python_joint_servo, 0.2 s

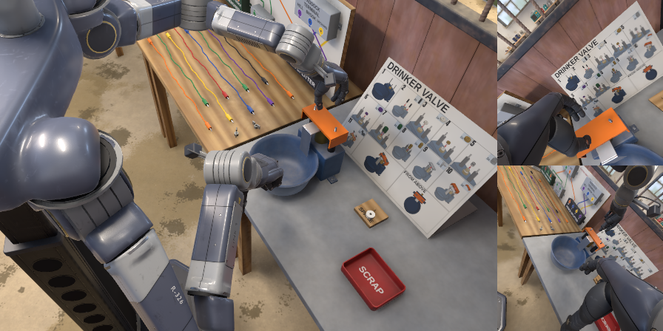R joints 56 53 -96 127 42 -73 23, 362 -62 233, 0 0 -100, 71 70 0, 96, tips 15 -12 123, 24 105 124, 6 106 125, -10 40 66, -22 39 60. L joints 32 73 -84 81 39 -76 66, 616 158 246, 0 0 -100, -97 -26 0, 34, tips 15 -22 124, 24 -72 125, 6 -71 125, -10 -40 66, -21 -39 59. Torso joints 720. Base. Camera 225 -578 978, 15 61 -78, 97 -24 -1
right.servo_j([0.985, 0.925, -1.682, 2.224, 0.725, -1.269, 0.403])
right.gripper.move(0.096)
right.move_thumb(0.015, -0.012, 0.123)
right.move_index(0.024, 0.105, 0.124)
right.move_middle(0.006, 0.106, 0.125)
right.move_ring(-0.010, 0.040, 0.066)
right.move_little(-0.022, 0.039, 0.060)
left.servo_j([0.556, 1.279, -1.466, 1.418, 0.678, -1.335, 1.152])
left.gripper.move(0.034)
left.move_thumb(0.015, -0.022, 0.124)
left.move_index(0.024, -0.072, 0.125)
left.move_middle(0.006, -0.071, 0.125)
left.move_ring(-0.010, -0.040, 0.066)
left.move_little(-0.021, -0.039, 0.059)
torso.move(0.720)
base.move(0.000, 0.000, 0.000)

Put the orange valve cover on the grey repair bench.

right.move_index(0.023, 0.106, 0.124)
right.move_little(-0.021, 0.039, 0.060)
left.servo_j([0.556, 1.265, -1.472, 1.412, 0.665, -1.324, 1.154])
left.gripper.move(0.048)
left.move_thumb(0.015, -0.011, 0.124)
left.move_index(0.024, -0.083, 0.125)
left.move_middle(0.006, -0.082, 0.125)
